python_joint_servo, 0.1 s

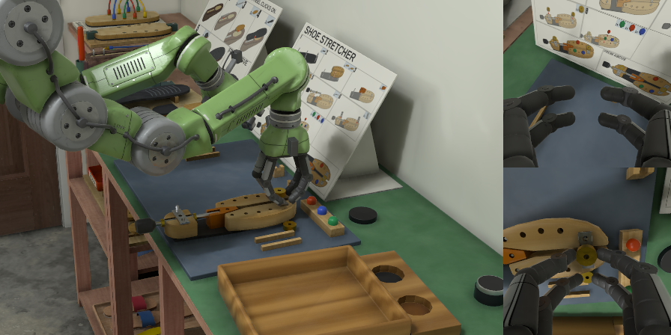R joints -14 24 24 61 127 138 147, 584 -71 69, 0 0 -100, 99 -10 0, 23, tips 18 -20 147, 18 19 147, -18 13 146, -18 -14 146. L joints -14 -20 66 65 128 92 -81, 608 167 138, 61 26 -75, 40 -92 0, 28, tips 18 22 130, 18 -21 130, -18 -22 131, -18 22 131. Torso joints 737. Base. Camera -99 -1367 816, 39 82 -43, 91 -42 2
right.servo_j([-0.248, 0.415, 0.410, 1.061, 2.221, 2.410, 2.572])
right.gripper.move(0.023)
right.move_thumb(0.018, -0.020, 0.147)
right.move_index(0.018, 0.019, 0.147)
right.move_middle(-0.018, 0.013, 0.146)
right.move_ring(-0.018, -0.014, 0.146)
left.servo_j([-0.252, -0.357, 1.154, 1.133, 2.236, 1.599, -1.412])
left.gripper.move(0.028)
left.move_thumb(0.018, 0.022, 0.130)
left.move_index(0.018, -0.021, 0.130)
left.move_middle(-0.018, -0.022, 0.131)
left.move_ring(-0.018, 0.022, 0.131)
torso.move(0.737)
base.move(0.000, 0.000, 0.000)

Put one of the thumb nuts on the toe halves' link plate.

right.servo_j([-0.246, 0.422, 0.424, 1.021, 2.248, 2.373, 2.381])
right.gripper.move(0.027)
right.move_thumb(0.018, -0.021, 0.147)
right.move_index(0.018, 0.022, 0.147)
right.move_middle(-0.018, 0.014, 0.145)
right.move_ring(-0.018, -0.015, 0.145)
left.servo_j([-0.252, -0.350, 1.136, 1.142, 2.237, 1.597, -1.411])
left.move_index(0.018, -0.022, 0.130)
torso.move(0.739)
